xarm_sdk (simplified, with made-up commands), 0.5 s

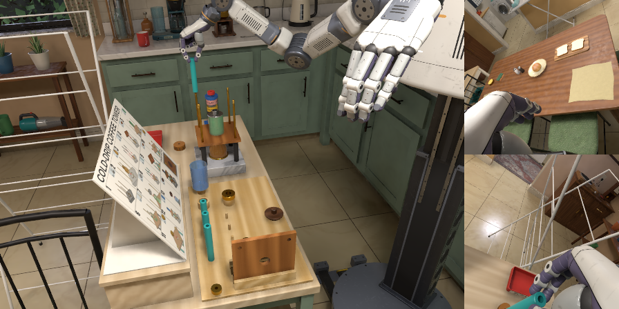R 322 -742 415, 3 -5 -100, 71 -71 6, 8, tips 15 35 124, 24 58 125, 5 58 125, -10 43 56, -22 42 51. L 539 57 562, 0 0 -100, -100 0 0, 96, tips 15 12 123, 21 -106 124, 4 -106 125, -13 -107 122, -28 -104 102. Base. Camera 999 305 773, -53 -67 -52, -76 64 -5
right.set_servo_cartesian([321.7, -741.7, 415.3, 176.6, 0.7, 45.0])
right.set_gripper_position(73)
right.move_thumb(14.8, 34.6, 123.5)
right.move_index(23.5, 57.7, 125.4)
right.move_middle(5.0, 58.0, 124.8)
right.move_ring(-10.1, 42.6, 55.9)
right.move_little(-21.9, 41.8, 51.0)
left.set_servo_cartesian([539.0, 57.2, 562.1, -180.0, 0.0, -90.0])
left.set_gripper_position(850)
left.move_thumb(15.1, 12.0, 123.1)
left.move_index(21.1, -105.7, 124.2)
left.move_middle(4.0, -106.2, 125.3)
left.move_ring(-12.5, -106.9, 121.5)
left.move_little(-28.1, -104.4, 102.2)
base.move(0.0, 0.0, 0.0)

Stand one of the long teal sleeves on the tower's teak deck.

right.set_servo_cartesian([322.5, -742.0, 400.4, 176.7, 0.6, 31.6])
right.set_gripper_position(0)
right.move_thumb(16.6, 53.8, 116.4)
right.move_index(21.3, 47.2, 121.3)
right.move_middle(5.2, 48.6, 120.4)
right.move_ring(-10.6, 42.1, 56.3)
right.move_little(-21.3, 41.0, 51.7)
left.set_servo_cartesian([539.2, 57.0, 562.0, -180.0, 0.0, -90.0])
